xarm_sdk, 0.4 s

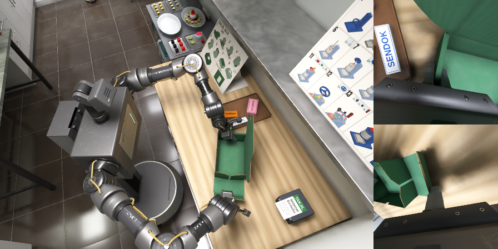R 570 -255 68, 5 40 -92, -10 -91 -40, 0. L 644 100 35, 47 -5 -88, -10 -99 0, 9. Base. Camera 488 -531 1183, -9 53 -84, 100 2 -9
right.set_servo_cartesian([570.5, -254.8, 67.8, -156.4, -0.3, -6.4])
right.set_gripper_position(0)
left.set_servo_cartesian([643.9, 100.1, 34.8, 180.0, -28.0, -5.9])
left.set_gripper_position(73)
base.move(0.0, 0.0, 0.0)

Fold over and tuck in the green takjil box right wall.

right.set_servo_cartesian([573.3, -246.5, 66.3, -156.2, -0.1, -6.0])
right.set_gripper_position(351)
left.set_servo_cartesian([645.4, 101.8, 16.7, 179.9, -30.1, -6.3])
left.set_gripper_position(54)
